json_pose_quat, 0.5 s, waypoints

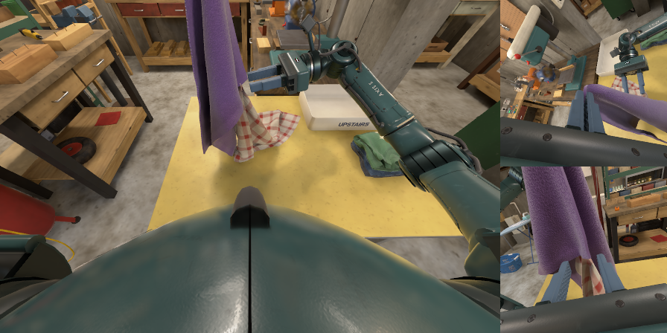R 520 -9 1104, -11 98 -19, 99 11 -1, 42. L 497 90 1371, 61 -64 -47, -62 -1 -79, 3. Base. Head 0 54. Camera 102 0 1323, 58 0 -81, 0 -100 0
{"right": {"position": [0.520, -0.009, 1.104], "rotation": [0.477, -0.516, -0.571, -0.424], "gripper": 0.042}, "left": {"position": [0.497, 0.090, 1.371], "rotation": [0.076, -0.497, 0.699, -0.509], "gripper": 0.003}, "base": [0.000, 0.000, 0.000], "head": [-0.001, 0.948]}

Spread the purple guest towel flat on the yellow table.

{"right": {"position": [0.512, 0.019, 1.099]}, "left": {"position": [0.496, 0.090, 1.372], "rotation": [0.076, -0.497, 0.699, -0.510], "gripper": 0.000}, "head": [-0.001, 0.947]}
